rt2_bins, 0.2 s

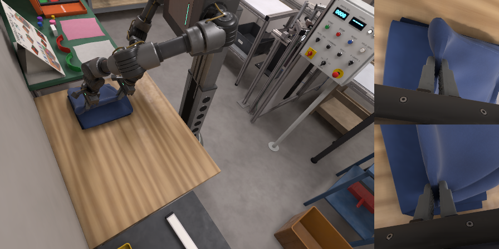R 439 8 100, 43 -10 -90, 14 -97 18, 11. L 614 30 102, 28 -13 -95, 14 -97 18, 8. Base. Camera 618 882 1048, -39 -47 -79, -88 43 18

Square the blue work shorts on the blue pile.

0 127 135 121 128 128 128 237 126 135 121 128 128 128 243 128 128 128
